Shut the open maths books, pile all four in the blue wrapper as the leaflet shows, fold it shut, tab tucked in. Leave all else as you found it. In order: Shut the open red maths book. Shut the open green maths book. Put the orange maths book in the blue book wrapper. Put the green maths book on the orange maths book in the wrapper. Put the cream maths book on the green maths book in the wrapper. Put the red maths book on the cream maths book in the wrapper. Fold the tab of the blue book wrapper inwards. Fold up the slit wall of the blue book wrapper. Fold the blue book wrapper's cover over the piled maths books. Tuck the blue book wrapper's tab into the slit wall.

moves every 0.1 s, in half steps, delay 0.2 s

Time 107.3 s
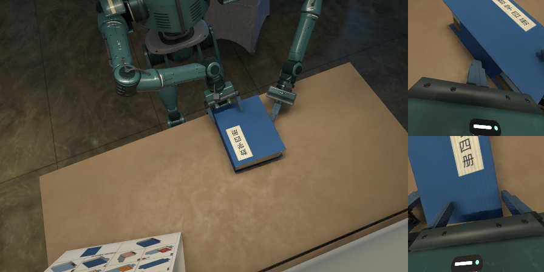C562 R502754403526588461406514469110e421682396 L544764400462558428411500546000e584684495

hold
hold
R490482501 L512488511500500500500
R480466499 L524478521
R485470498 L522482518
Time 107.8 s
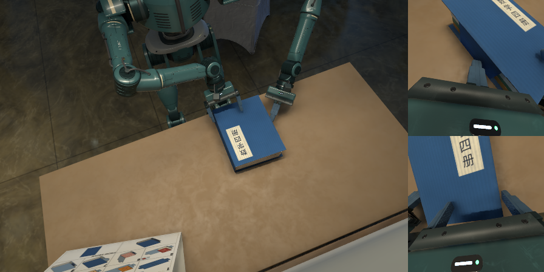C562 R500752403526588461406514469110e420682396 L545762401462558428411500546000e584683495

L509494508
hold
hold
hold
hold
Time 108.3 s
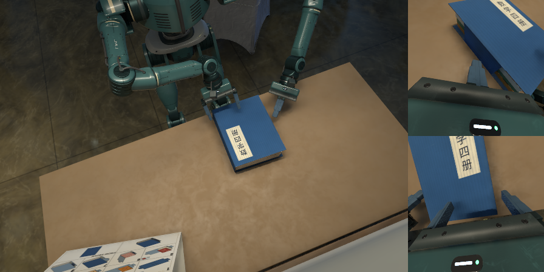C562 R499749403526588461406514469110e418680395 L547761403462558428411500546000e584679497

L501500499
hold
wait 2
R480474507499500501500e490476495 L510476515504494499540
R464450514497502503500 L518454529506488498540
R464452514 L514454528504488499540
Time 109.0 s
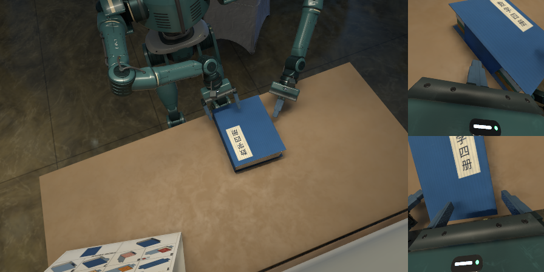C562 R498748403526588461406514469110e417678395 L548759403463559428411500545002e585677498

R477472510499500501500 L505474517504494499540
R486482505500500503500 L505482506504494499540
R487484504 L505482506503494497540
R485484508499500501500 L501482510503496500540e499494520
R487484509499500501500 L499482511503496500540e501504528
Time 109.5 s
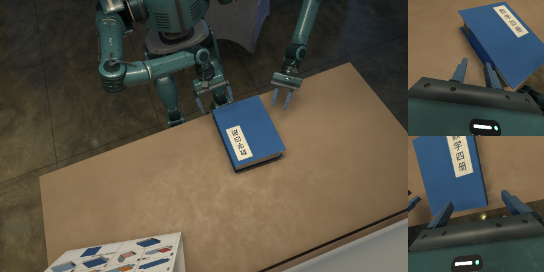C562 R491739406524588460406512469110e413672394 L550751408471562427407500538047e585671505

R485482508 L499480511504496499540e501514537
R477470513497502503500 L498464518506492498540e500520551
R461456522497502505500 L499448525509486498536e498526566
R456450523 L501442528509484498500e493520565
R463460519498500504500 L500452524509486498500e495514545
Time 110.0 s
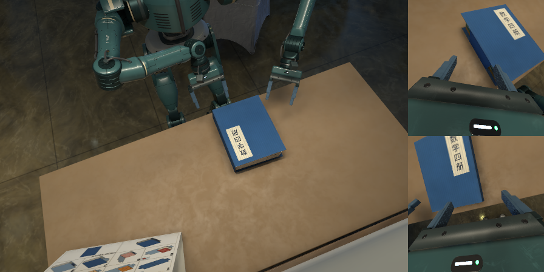C562 R485732409522588458405509470110e410668394 L550743412476566428405500532092e585674516

R478476511497500503500 L498470513
R491490505 L500488506501496499500
hold
hold
hold
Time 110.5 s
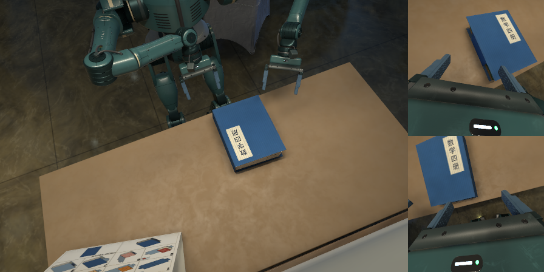C562 R480726412521588456405507470110e407664395 L550736416483569429403501525110e584676523

hold
hold
hold
hold
hold
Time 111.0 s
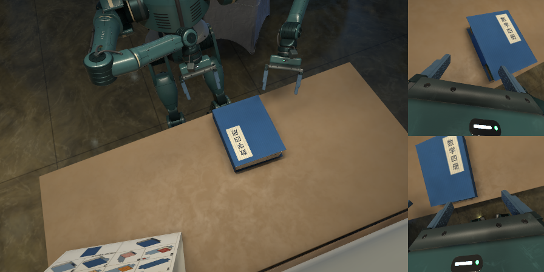C562 R480726412520588456405507470110e407664395 L550736416482569429403501525110e584676523

hold
hold
hold
hold
hold
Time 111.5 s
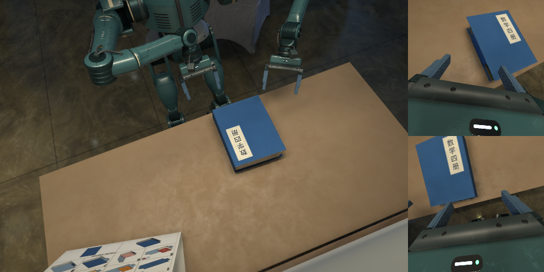C562 R480726412520588456405507470110e407664395 L550736416482569429403501525110e584676523

done
